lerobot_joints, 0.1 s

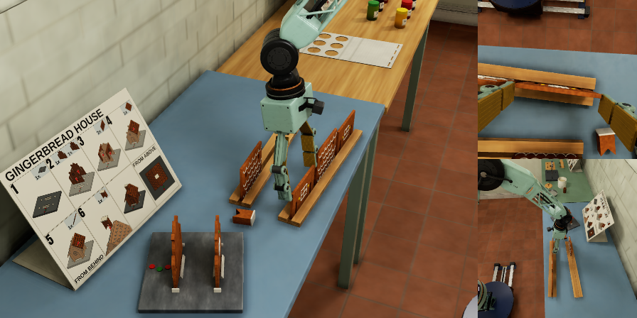R joints -22 47 97 6 45 -158, 727 314 83, -17 1 -98, 8 100 0, 142. Torso joints 155. Base. Camera 367 1457 993, 34 -74 -58, -91 -41 -1
{"j1.pos": -22.3, "j2.pos": 47.1, "j3.pos": 97.3, "j4.pos": 6.3, "j5.pos": 44.8, "j6.pos": -158.1, "grip.pos": 81, "t1.pos": 155.0, "forward.pos": 0.0, "left.pos": 0.0, "turn_left.pos": 0.0}

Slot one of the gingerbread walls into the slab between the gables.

{"j1.pos": -22.3, "j2.pos": 47.1, "j3.pos": 97.3, "j4.pos": 6.4, "j5.pos": 44.8, "j6.pos": -158.1, "grip.pos": 76, "t1.pos": 155.0, "forward.pos": 0.1, "left.pos": 0.0, "turn_left.pos": 0.0}
